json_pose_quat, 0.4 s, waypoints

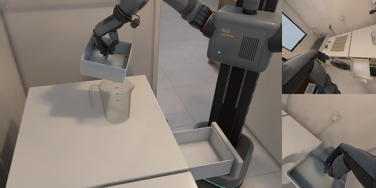R 640 -348 362, -16 -11 -98, 57 -82 0, 4, tips 17 33 123, 24 54 124, 6 52 124, -13 49 121. L 473 186 548, 0 0 -100, -100 0 0, 96, tips 17 13 122, 29 -106 123, 6 -107 125, -18 -107 121. Camera 1290 203 760, -70 -43 -57, -53 85 1
{"right": {"position": [0.640, -0.348, 0.362], "rotation": [0.030, 0.950, 0.296, -0.093], "gripper": 0.004, "thumb": [0.017, 0.033, 0.123], "index": [0.024, 0.054, 0.124], "middle": [0.006, 0.052, 0.124], "ring": [-0.013, 0.049, 0.121]}, "left": {"position": [0.473, 0.186, 0.548], "rotation": [0.000, 0.708, -0.707, 0.000], "gripper": 0.096, "thumb": [0.017, 0.013, 0.122], "index": [0.029, -0.106, 0.123], "middle": [0.006, -0.107, 0.125], "ring": [-0.018, -0.107, 0.121]}}

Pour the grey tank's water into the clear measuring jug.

{"right": {"position": [0.644, -0.394, 0.362], "rotation": [0.030, 0.952, 0.291, -0.094], "gripper": 0.000, "thumb": [0.022, 0.070, 0.105], "index": [0.022, 0.033, 0.114], "middle": [0.006, 0.044, 0.120], "ring": [-0.012, 0.043, 0.118]}, "left": {"position": [0.472, 0.187, 0.548]}}
